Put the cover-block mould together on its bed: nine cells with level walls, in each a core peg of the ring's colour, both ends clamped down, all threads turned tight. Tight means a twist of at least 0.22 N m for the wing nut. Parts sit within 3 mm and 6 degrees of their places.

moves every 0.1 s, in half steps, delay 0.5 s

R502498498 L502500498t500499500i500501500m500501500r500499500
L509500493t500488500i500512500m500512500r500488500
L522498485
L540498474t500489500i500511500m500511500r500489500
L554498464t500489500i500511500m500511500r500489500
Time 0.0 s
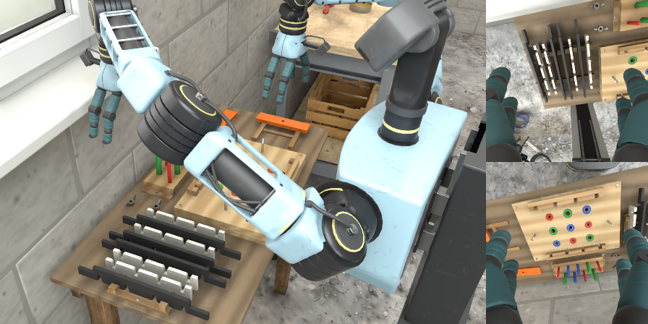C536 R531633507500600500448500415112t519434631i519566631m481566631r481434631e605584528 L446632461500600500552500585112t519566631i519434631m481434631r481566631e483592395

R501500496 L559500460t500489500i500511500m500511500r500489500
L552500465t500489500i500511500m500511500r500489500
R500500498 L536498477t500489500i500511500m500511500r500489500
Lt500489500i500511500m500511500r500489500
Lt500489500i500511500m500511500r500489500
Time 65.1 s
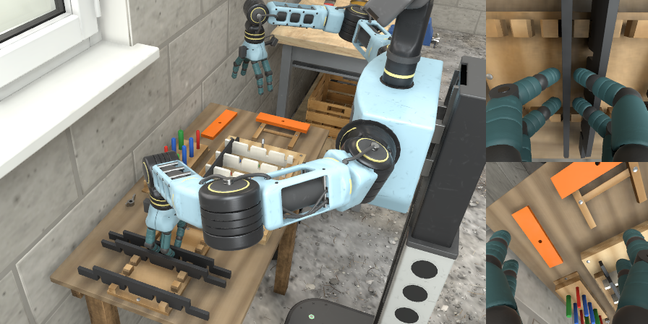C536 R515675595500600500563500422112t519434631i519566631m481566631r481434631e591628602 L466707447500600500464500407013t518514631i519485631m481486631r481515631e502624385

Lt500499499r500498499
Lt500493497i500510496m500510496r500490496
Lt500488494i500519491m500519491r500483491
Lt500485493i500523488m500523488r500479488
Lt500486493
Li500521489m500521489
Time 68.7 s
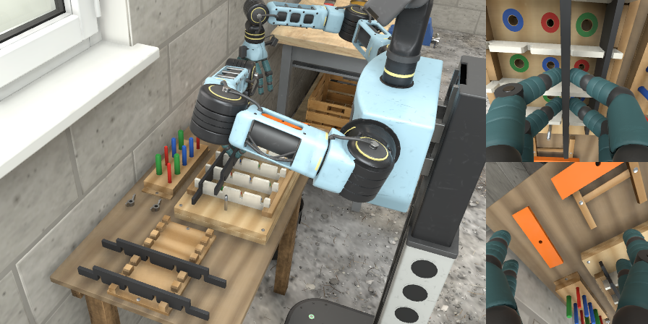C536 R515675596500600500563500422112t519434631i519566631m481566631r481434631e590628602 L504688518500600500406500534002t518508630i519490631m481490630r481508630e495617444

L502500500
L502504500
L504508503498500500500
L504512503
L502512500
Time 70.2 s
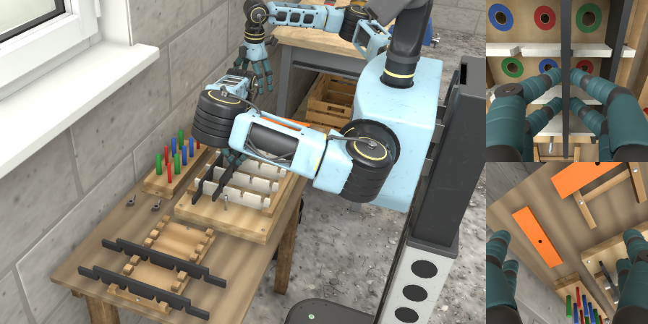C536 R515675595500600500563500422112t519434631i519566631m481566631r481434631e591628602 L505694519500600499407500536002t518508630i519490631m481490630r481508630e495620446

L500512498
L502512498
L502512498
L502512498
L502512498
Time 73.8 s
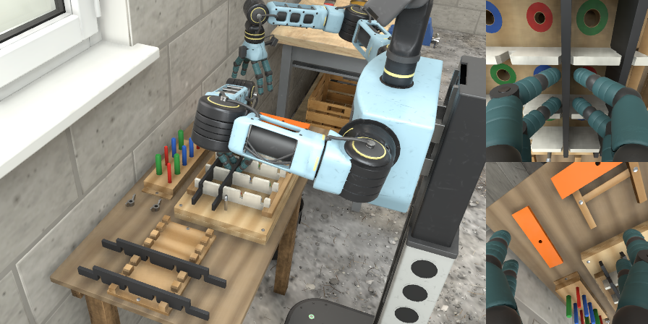C536 R515675595500600500563500422112t519434631i519566631m481566631r481434631e591628602 L504698519500600499406500535012t518514631i519486631m481485631r481514631e495622446

L439498381498440498500
L439500381500440498500
L439500379498440500500
L441500380498440500500
L439500379498440500500e524500398
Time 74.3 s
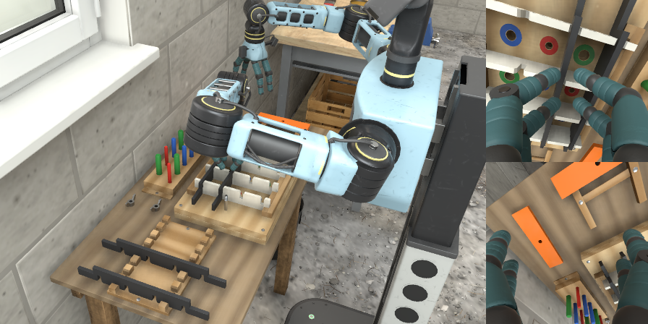C536 R515675595500600500563500422112t519434631i519566631m481566631r481434631e591628602 L497690504500600500400500502012t518514631i519486631m481485631r481515631e492617430

L439500379498438500500e529502401
L439502379498438500500e535504404
L439502379498438500500
L439502379498440500500
L439500379498440500500
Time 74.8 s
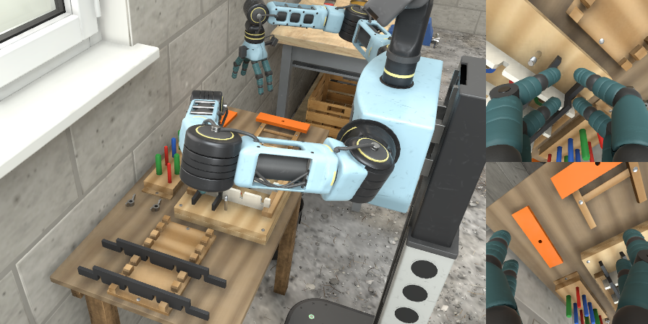C536 R515675595500600500563500422112t519434631i519566631m481566631r481434631e591628602 L484690480500600501408500460012t518514631i519486631m481485631r481515631e494617406

L443506386500440502500
L452524404498440502500
L465544426498444500500
L478554456498462500500
L491550478
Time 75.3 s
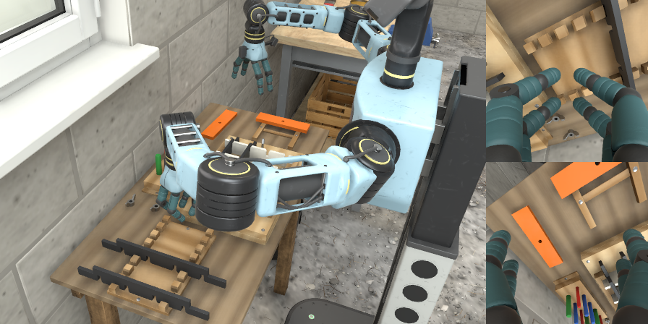C536 R515675595500600500563500422112t519434631i519566631m481566631r481434631e591628602 L471690455501600501434501425012t518514631i519486631m481485631r481515631e502619387

L499532494500492502500
L502514498
hold
hold
hold
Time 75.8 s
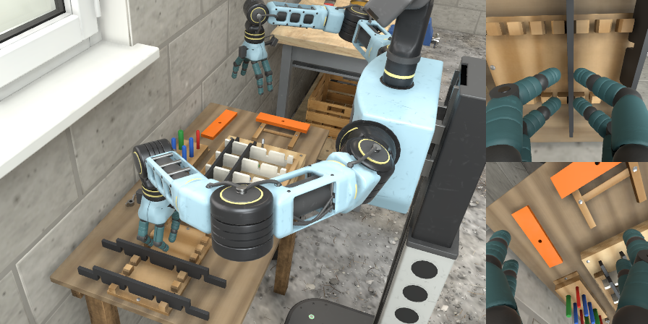C536 R514675595500600500563500422112t519434631i519566631m481566631r481434631e590628602 L464698441501600500463501407012t518514631i519486631m481485631r481515631e506624380

L500514498
L500528498498502500500e490500513
L500536498
L500534498
L500524498
hold
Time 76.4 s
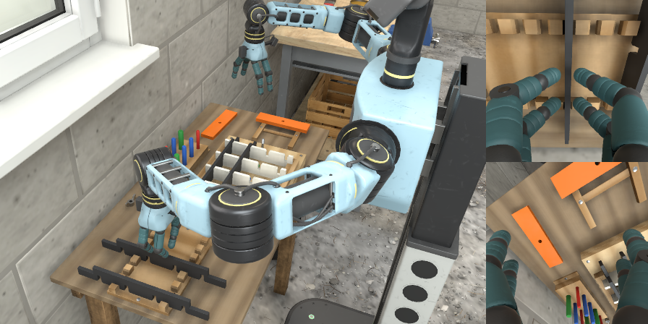C536 R515675595500600500563500422112t519434631i519566631m481566631r481434631e590628602 L464700441500600500464500407012t518514631i519486631m481485631r481515631e506624380

hold
hold
hold
Lt500495500i500504500m500504500r500496500
hold
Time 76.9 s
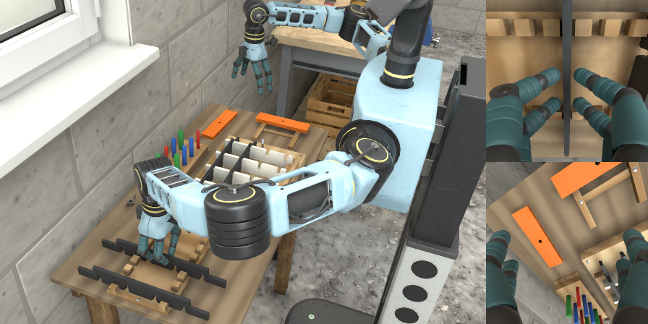C536 R514675595500600500563500422112t519434631i519566631m481566631r481434631e591628602 L463707441500600500464500407012t518514631i519486631m481485631r481515631e505625382

Li500504500r500496500
Lt500495500i500504500m500504500r500495500
Lt500501500i500499500m500502500
Lt500499499i500502499r500499499
Lt500494497i500510496m500509496r500491496
Lt500487494i500519491m500517491r500484491
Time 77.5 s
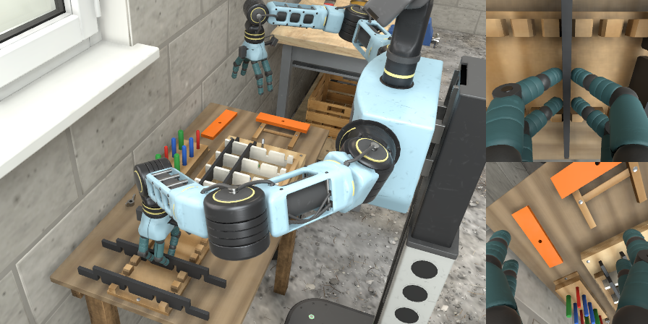C536 R515675595500600500563500422112t519434631i519566631m481566631r481434631e591628602 L463707441500600500464500407005t518510631i519489631m481489631r481511631e505625382

Lt500485493i500522489m500522489r500479489
hold
Li500521489
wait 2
L502478498
L502456498
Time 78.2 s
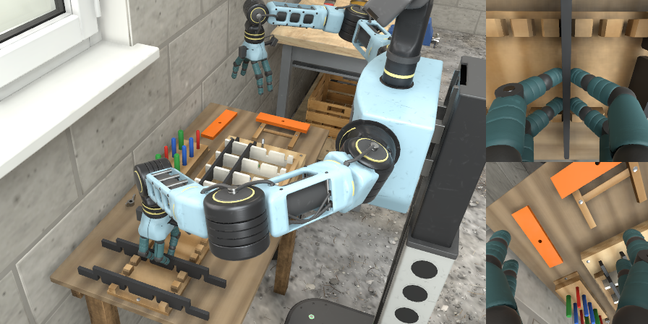C536 R514675595500600500563500422112t519434631i519566631m481566631r481434631e591628602 L463707441500600500464500407002t518509630i519490631m481491630r481509630e505625382

L502428498
L504408501500502500500
L511398510500516500500
L519402523500534500500
L539430550500548500500e491472517
L559462578500556500500e478472535
L574484596500558500500
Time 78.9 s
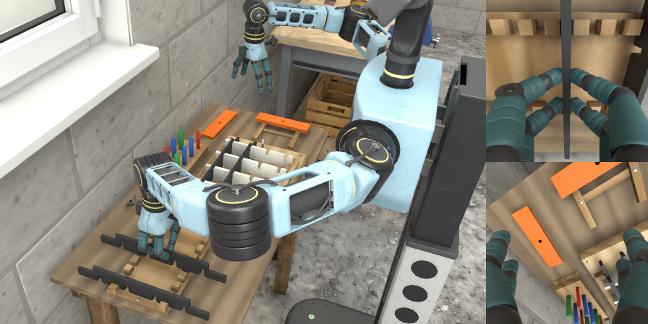C536 R514675595500600500563500422112t519434631i519566631m481566631r481434631e591628602 L463699441500600500464500407002t518509630i519490631m481491630r481509630e507623380

L579494603500558500500
L583498604500558498500
L583500604500560498500
L583500606502560498500
L583500606502560500500e466484592
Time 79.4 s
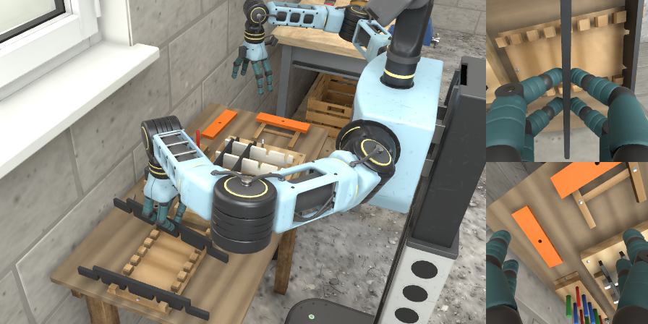C536 R515675595500600500563500422112t519434631i519566631m481566631r481434631e590628602 L470684450499600500440499420002t518509630i519490631m481491630r481509630e505618384

L583500606502560500500e470482601
L583500606502560500500e475484608
L583498606500560498500
L581498605500560498500
L581498605502560498500
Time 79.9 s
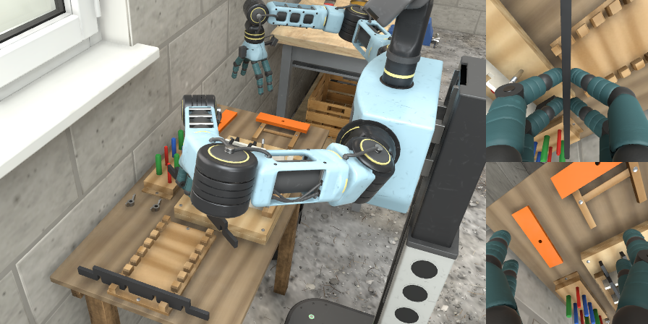C536 R515675595500600500563500422112t519434631i519566631m481566631r481434631e590628602 L487684472499600499412499453002t518509630i519490631m481491630r481509630e497614400

L581500603502560500500
L578504599502558500500
L571510590502554500500
L549522562502542498500
L527530533502528498500
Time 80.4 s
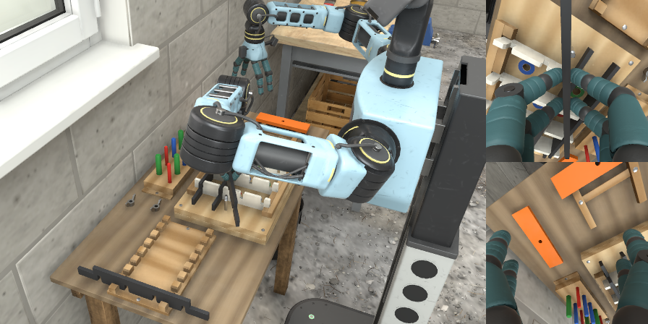C536 R515675595500600500563500422112t519434631i519566631m481566631r481434631e591628602 L503684494499600499400499495002t518509630i519490631m481491630r481509630e493612423

L510526512
L504516501502506500500
L500504498502502500500
L500500498
hold
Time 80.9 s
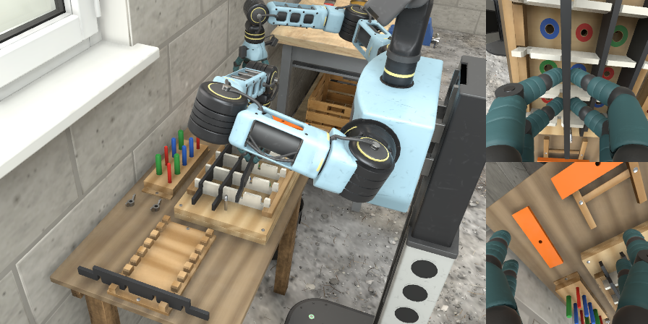C536 R515675596500600500563500422112t519434631i519566631m481566631r481434631e590628602 L517686513499600499405499532002t518509630i519490631m481491630r481509630e495615442

L500498498502500500500
hold
hold
hold
L502502498
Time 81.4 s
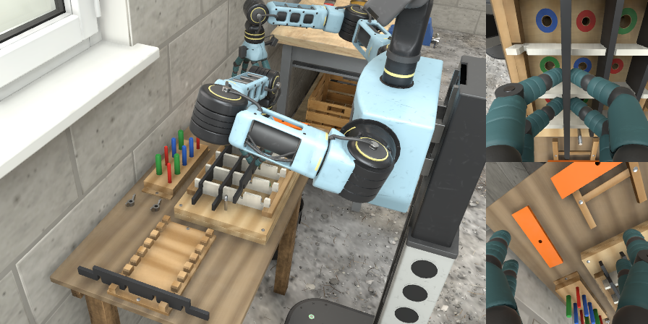C536 R515675595500600500563500422112t519434631i519566631m481566631r481434631e591628602 L517689513499600500407499536002t518509630i519490631m481491630r481509630e495616443

L504506501498502500500
L506510501
L504512501498502500500
L502512500
L502512498
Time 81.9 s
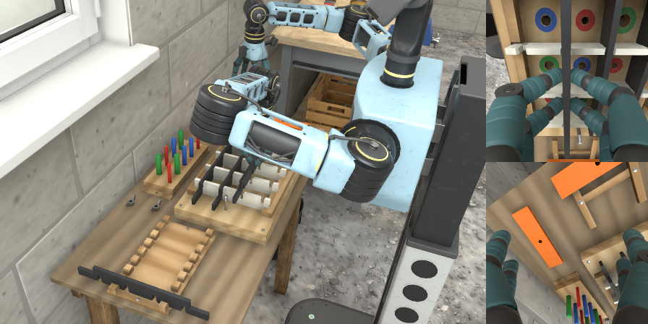C536 R515675595500600500563500422112t519434631i519566631m481566631r481434631e591628602 L517689513499600501407499536002t518509630i519490631m481491630r481509630e495616442

L502512498
L502512498
L500512498
L500512498
L501514496
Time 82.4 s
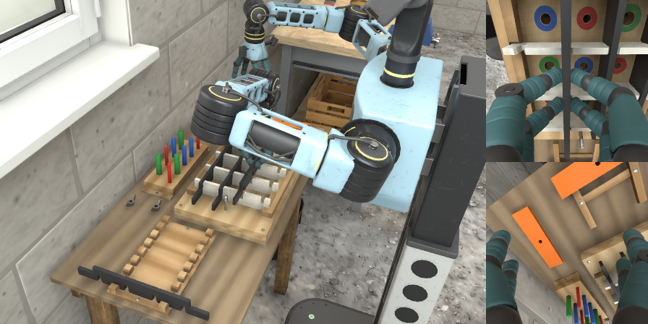C536 R515675595500600500563500422112t519434631i519566631m481566631r481434631e591628602 L518692514499600499407500537002t518509630i519490631m481491630r481509630e495617444

L503514496
L503514496
L500512498
L500512498t500488494i500522488m500521488
L500512498
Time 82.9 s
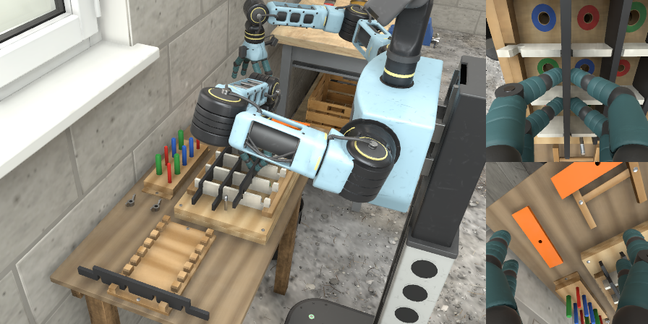C536 R515675595500600500563500422112t519434631i519566631m481566631r481434631e591628602 L518695514499600499407500537002t518509630i519490631m481491630r481509630e495618444

L502512498
L502512498
L500512498
L500514498
L500514498
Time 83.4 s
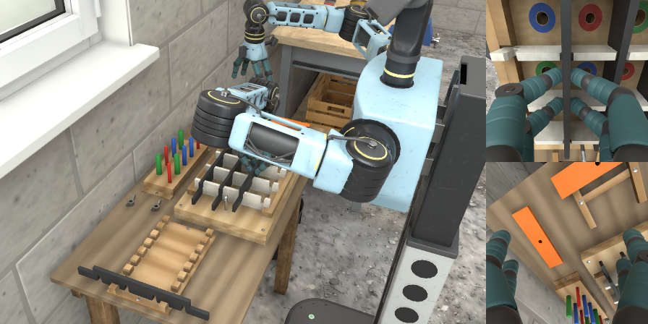C536 R515675595500600500563500422112t519434631i519566631m481566631r481434631e591628602 L518698514499600499407500537002t518509630i519490630m481491630r481509630e495620445

hold
L503504496
hold
hold
L500498498
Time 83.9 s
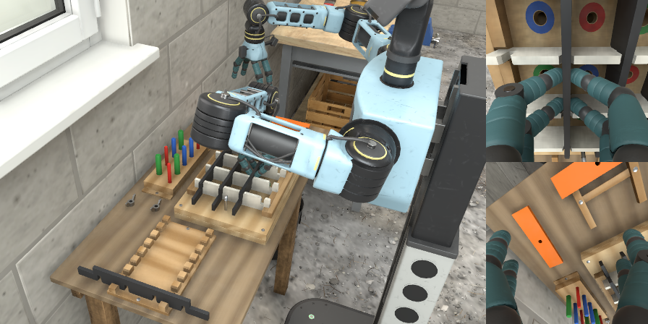C536 R515675595500600500563500422112t519434631i519566631m481566631r481434631e591628602 L518701514499600499407500537002t518509630i519490630m481491630r481509630e495621446

hold
hold
hold
hold
L502500498t500494497i500511495m500511495r500490495
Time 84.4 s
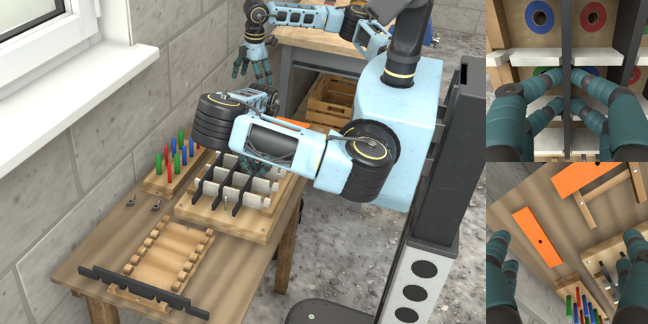C536 R515675595500600500563500422112t519434631i519566631m481566631r481434631e591628602 L518701514499600499407500537002t518509630i519490630m481491630r481509630e495622445

L502502498t500499500i500499500m500501500r500501500
Lt500502500i500498500m500498500r500502500
L500504498t500503500i500497500m500497500r500503500
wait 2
Lt500501500i500499500m500499500
L503498496t500501500i500499500m500498500r500501500
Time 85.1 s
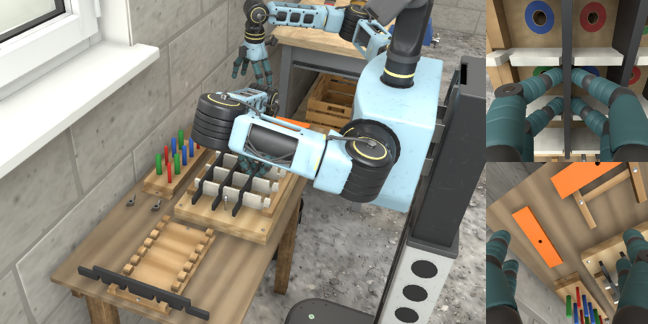C536 R515675595500600500563500422112t519434631i519566631m481566631r481434631e591628602 L518701514499600499407500537005t518510631i519489631m481490631r481511631e495622446

L503486496t500502500i500498500
L502468498m500498501
L494450487500508500500t500501501r500501501
L482438469500524500500
L466444444500536500500
L448464417500544500500
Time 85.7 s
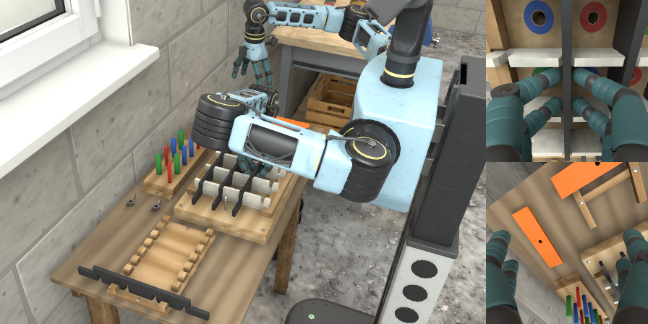C536 R515675595500600500563500422112t519434631i519566631m481566631r481434631e591628602 L518701514499600499407500537011t518513630i519486631m481487630r481514631e495622445

L434484399498548500500
L428496390498550500500
L428500386498550500500
L428500386498548500500
L428500386498548500500
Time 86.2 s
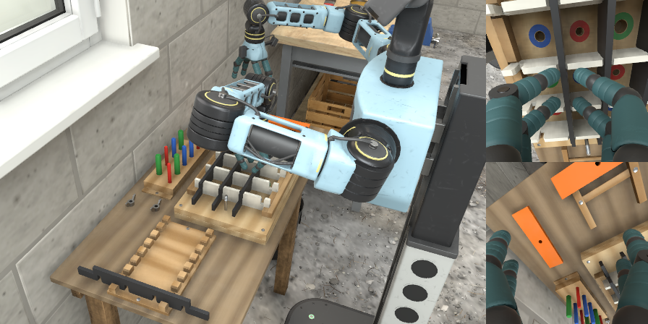C536 R515675595500600500563500422112t519434631i519566631m481566631r481434631e590628602 L513691507499600500415499552013t518515631i519485631m481485631r481515631e493617435

L426500386500548500500e528506385
L427500384500548500500
L425500383498548500500
L426502386498550502500
L426502386498550502500
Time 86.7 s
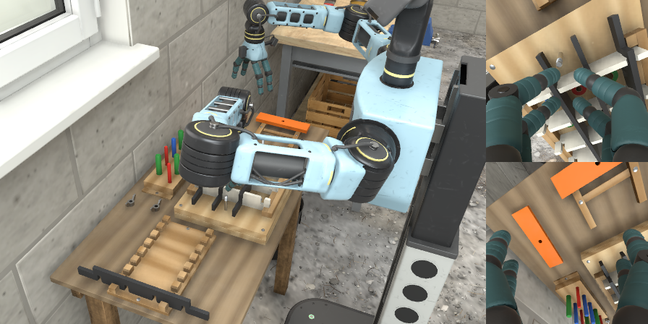C536 R515675595500600500563500422112t519434631i519566631m481566631r481434631e591628602 L498690484500600500438500579013t518514631i519485631m481485631r481515631e493618409

L426500386498550502500
L426500386498548500500
L426500386498548500500
L426500386500548500500
L426500386500548502500
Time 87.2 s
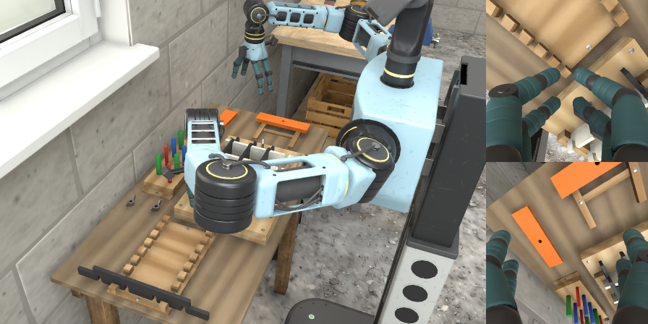C536 R515675595500600500563500422112t519434631i519566631m481566631r481434631e591628602 L482690460500600500470499595013t518514631i519485631m481485631r481515631e502621387

L426500386498548502500e529506472
L433512395498548502500e517504484
L445532413498548502500
L461548439498540502500
L479552466498526502500
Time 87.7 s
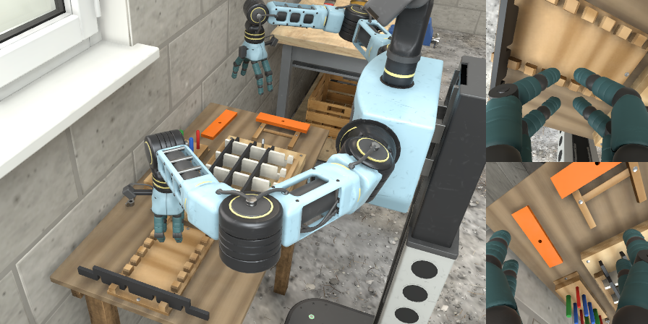C536 R515675595500600500563500422112t519434631i519566631m481566631r481434631e591628602 L466690437500600501504499600013t518514631i519485631m481485631r481515631e511625375

L492542487
L499524496
L502510500
hold
hold
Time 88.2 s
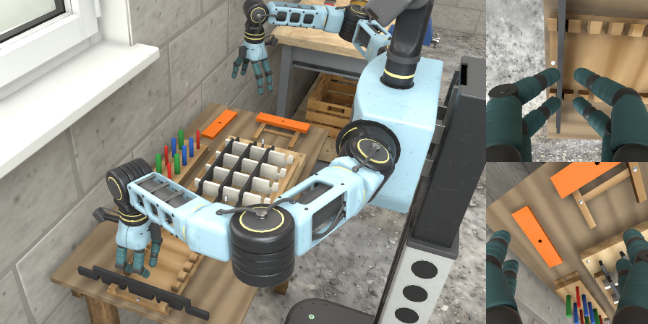C536 R514675595500600500563500422112t519434631i519566631m481566631r481434631e590628602 L456697420500600500534500594013t518514631i519485631m481485631r481515631e514627372

hold
hold
L502514498502500500500
L503528496
L503538496
L503536496
